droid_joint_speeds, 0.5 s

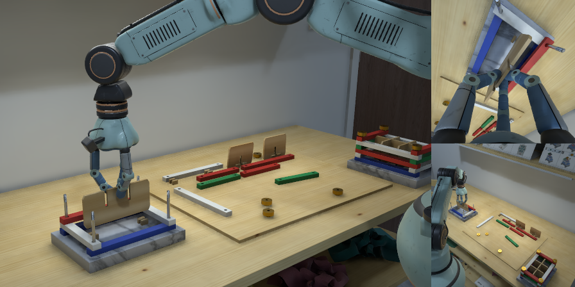R joints -39 59 55 -2 64 40, 501 424 112, -4 0 -100, 100 -1 -4, 3, tips 0 -12 147, 7 5 146, -7 5 147. Torso joints 308. Base. Camera -398 964 514, 72 -64 -28, -66 -75 1

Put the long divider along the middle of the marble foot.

[0.00, 0.03, 0.01, 0.00, -0.04, 0.00, 1.00, 0.000, 0.000, 0.000, 0.000, 0.000, 0.000, 0.000, 0.000, 0.000, 0.000, 0.000, 0.000, 0.000]
